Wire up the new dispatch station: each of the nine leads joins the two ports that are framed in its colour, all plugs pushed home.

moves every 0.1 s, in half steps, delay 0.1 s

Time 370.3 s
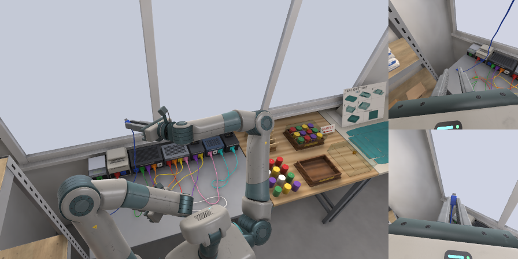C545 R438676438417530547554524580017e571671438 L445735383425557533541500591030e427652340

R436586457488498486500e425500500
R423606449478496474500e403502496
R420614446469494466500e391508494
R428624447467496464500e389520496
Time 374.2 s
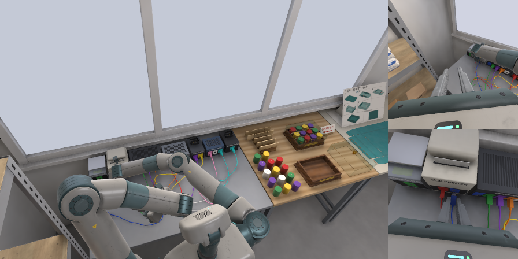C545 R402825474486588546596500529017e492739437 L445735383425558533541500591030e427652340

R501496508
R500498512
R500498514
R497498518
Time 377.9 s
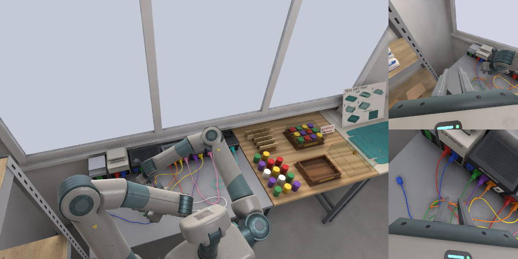C545 R440812452474594522564500576027e531717458 L445735383425558533541500591030e427652340

R624500425490450486500
R624502425490448484500e585490516
R624506425492448485500e577490511
R618514426494450485500
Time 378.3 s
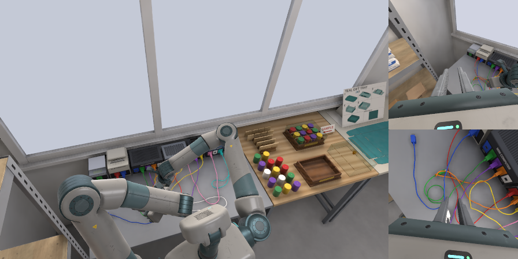C545 R462812439477597509537500593027e548715462 L445735383425558533541500591030e427652340

R611530429494452485500
R591538440496460485500
R566540456498472489500
R539530474499484494500
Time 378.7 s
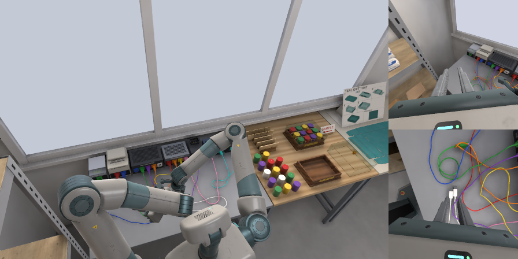C545 R481817428484599502510500599027e558716464 L445735383425557533541500591030e427652340

R518516487499492496500
hold
hold
hold
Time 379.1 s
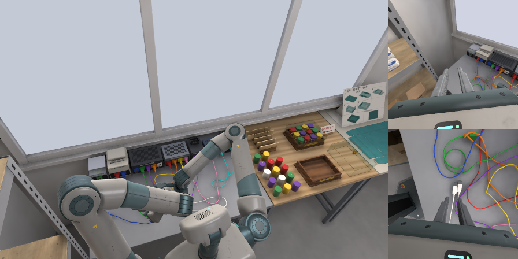C545 R484820426486599501505500600027e559718465 L445735383425558533541500591030e427652340

hold
hold
R498500498
hold
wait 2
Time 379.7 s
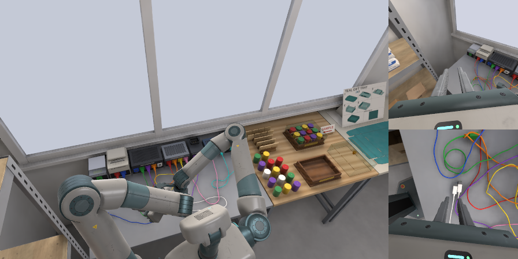C545 R484821426486599501505500600027e559718465 L445735383425558533541500591030e427652340

R509498497500500498488
R523498496e511490498
R547498496499498494500e527490498
R568500495500496490500
R582508493500494486500
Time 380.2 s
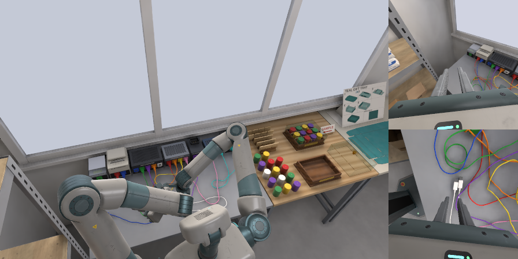C545 R491821426489599500504500600016e563716465 L445735383425558533541500591030e427652340

R584520492500494486500
R564540492498496486500
R537558496498496488500e485534508
R517556497500498490500e476534510
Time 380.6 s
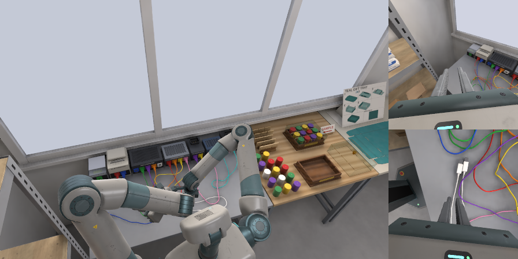C545 R503826425497600500501500600015e568718466 L446735383425557533541500591030e427652340

R504542499e479528507
R500526498
R500514498
hold
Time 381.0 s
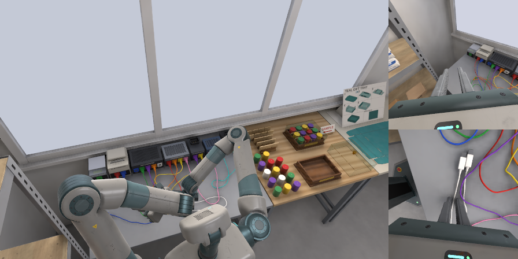C545 R504834425500600500500500600015e564724467 L445735383425558533541500591030e427652340

hold
hold
R498498498500500500485
hold
hold
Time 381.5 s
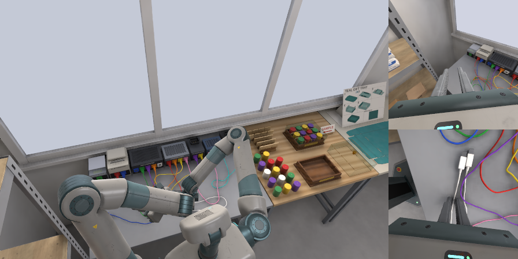C545 R504834425500600500500500600003e564724467 L445735383425557533541500591030e427652340

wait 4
R505492495
R510486489
R522486475492496501500
R537492462484494501500
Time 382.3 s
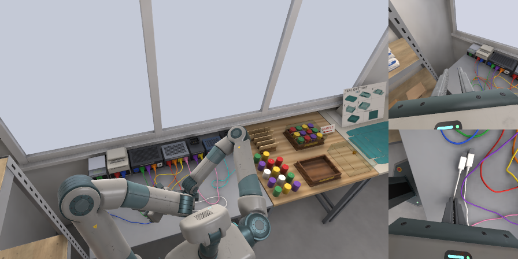C545 R505832424500600500500500600003e566724467 L445735383425558533541500591030e427652340

R546496453478492500500
R549498451478492500500e555514501
R537500460482492499500e536510500
R525500472488494498519
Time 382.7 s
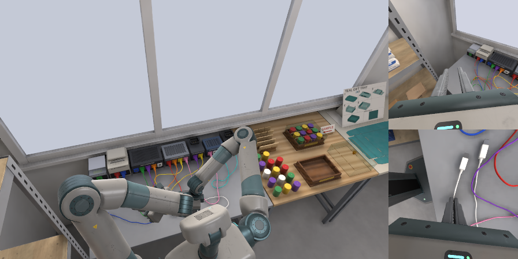C545 R513832416500599487495513599003e575726467 L446735383425557533541500591030e427652340

R513500484
hold
R501498496498500500500
R500496498498500500508
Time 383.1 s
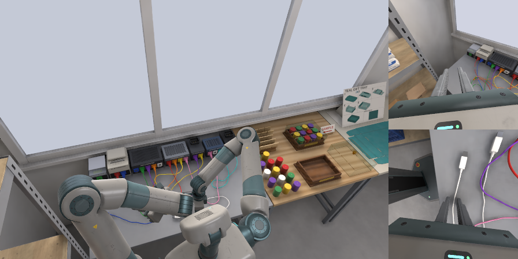C545 R515832414501599483493517598022e576726467 L445735383425558533541500591030e427652340

R498490502
R495480505
R486462514504504503500
R474448520506508503500
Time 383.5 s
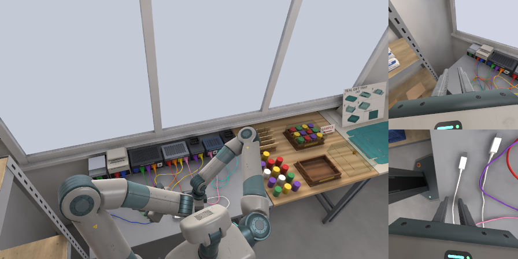C545 R515831414501598482493518598030e577726467 L445735383425557533541500591030e427652340

R453450525513520506500e483456491
R435460524519530509500e459458493
R423474522522534512500e438468494
R424484516521532510500e430478496
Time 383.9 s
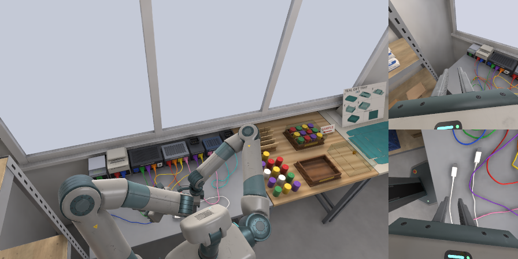C545 R508822419496599489504511599030e575718466 L446735383425557533540500591030e427652340

R439492512517524507500
R458494507511516506500
hold
R494498499
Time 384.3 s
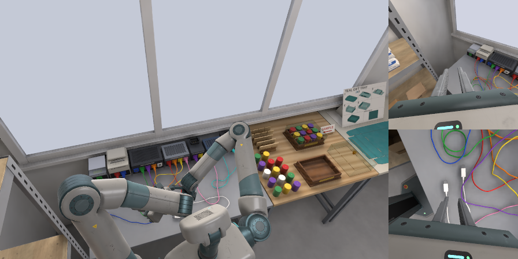C545 R495820421490599502520500598030e563715465 L445735383425558533540500591030e427652341

hold
hold
R500498498
R499498496
R487504484501488504500
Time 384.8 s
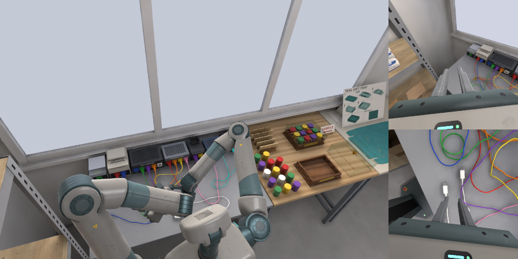C545 R495820421489599502521500598030e563715465 L445735383425557533541500591030e427652341

R470510471502476511500
R460516463504468515500
R460516463504470515500
R472510473502478511500e479514503
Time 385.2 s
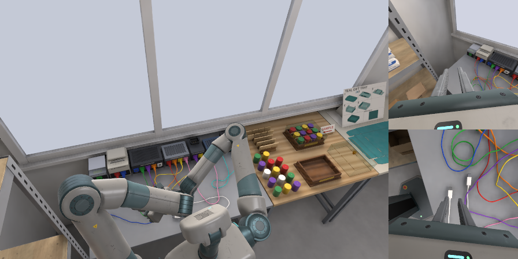C545 R489823416482598501504500600030e558719465 L445735383425558533540500591030e427652341

hold
hold
hold
R502508498
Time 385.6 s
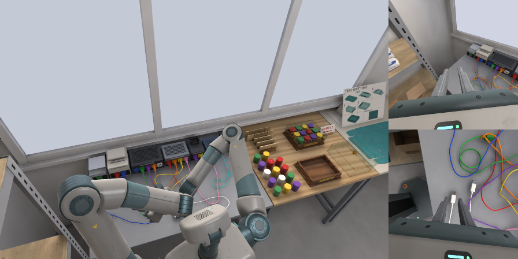C545 R487824414480598501499499600030e556719465 L445735383425558533541500591030e427652340

R500518498498502502500
R500532498
R500538498
R502538498
